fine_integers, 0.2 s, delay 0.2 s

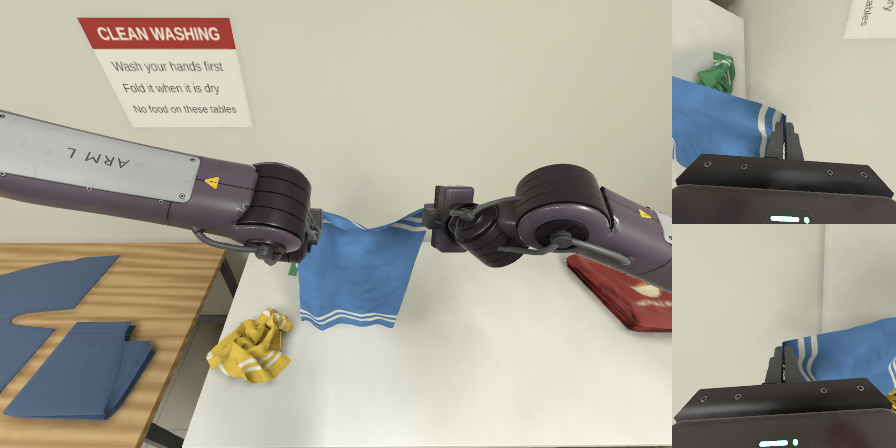R 566 -198 1344, 88 1 -47, -47 -1 -88, 2. L 565 71 1343, 88 0 -47, 47 0 88, 2. Base. Head 0 40. Camera 142 2 1663, 76 0 -65, 0 -100 0
56597,-19788,134355,-15678,15502,-9332,180,56494,7122,134258,15562,15634,9350,237,0,0,0,12,6992

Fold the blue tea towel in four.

56462,-19886,134418,-15640,15498,-9316,0,56358,7040,134369,15557,15609,9388,0,2119,-8087,1,10,6996
